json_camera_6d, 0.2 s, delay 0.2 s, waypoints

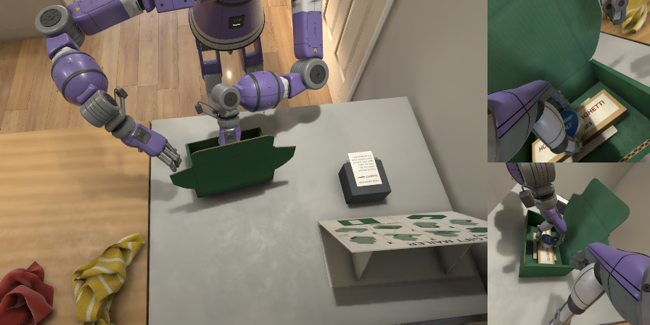R -244 -22 999, -1 45 89, 94 30 -14, 96, tips 15 -12 123, 21 106 124, 4 106 125, -12 107 121. L -49 -3 1104, 0 45 89, -16 -88 45, 49, tips 15 -14 124, 21 -77 125, 4 -79 125, -13 -72 122. Base. Camera 1030, -1 -46 -89
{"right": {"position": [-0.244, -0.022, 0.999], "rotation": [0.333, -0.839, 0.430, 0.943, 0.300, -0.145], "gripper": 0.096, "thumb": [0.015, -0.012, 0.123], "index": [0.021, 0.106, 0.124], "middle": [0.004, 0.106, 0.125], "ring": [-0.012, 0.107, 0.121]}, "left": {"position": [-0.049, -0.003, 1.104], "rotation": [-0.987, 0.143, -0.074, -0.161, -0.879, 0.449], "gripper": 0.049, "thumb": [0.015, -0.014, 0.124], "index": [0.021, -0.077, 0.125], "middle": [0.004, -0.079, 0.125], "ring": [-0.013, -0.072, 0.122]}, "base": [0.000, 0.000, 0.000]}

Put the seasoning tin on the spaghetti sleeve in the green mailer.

{"right": {"position": [-0.244, -0.021, 0.999], "rotation": [0.326, -0.842, 0.431, 0.946, 0.294, -0.141], "gripper": 0.096, "thumb": [0.015, -0.012, 0.123], "index": [0.021, 0.105, 0.124], "middle": [0.004, 0.106, 0.125], "ring": [-0.012, 0.106, 0.121]}, "left": {"position": [-0.049, -0.002, 1.106], "rotation": [-0.987, 0.142, -0.075, -0.161, -0.876, 0.455], "gripper": 0.034, "thumb": [0.016, -0.029, 0.122], "index": [0.021, -0.068, 0.124], "middle": [0.004, -0.073, 0.124], "ring": [-0.012, -0.070, 0.121]}, "base": [0.000, 0.000, 0.000]}
